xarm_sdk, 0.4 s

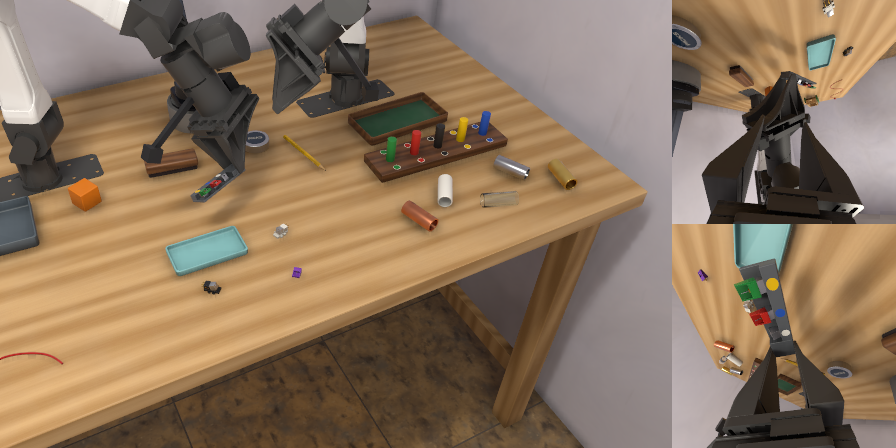R 275 -27 88, 19 42 -89, -80 -46 -38, 25. L 275 59 183, -12 -78 -61, 88 -38 30, 50. Camera 1088 -295 756, -64 36 -68, 47 88 3
right.set_servo_cartesian([275.0, -26.8, 87.9, -156.8, 14.4, -54.1])
right.set_gripper_position(284)
left.set_servo_cartesian([275.2, 58.9, 183.4, 154.0, 46.9, 47.1])
left.set_gripper_position(564)

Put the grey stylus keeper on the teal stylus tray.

right.set_servo_cartesian([306.6, -42.4, 78.1, -165.7, 17.3, -68.5])
right.set_gripper_position(171)
left.set_servo_cartesian([275.1, 58.9, 183.3, 154.0, 46.9, 47.1])
left.set_gripper_position(558)
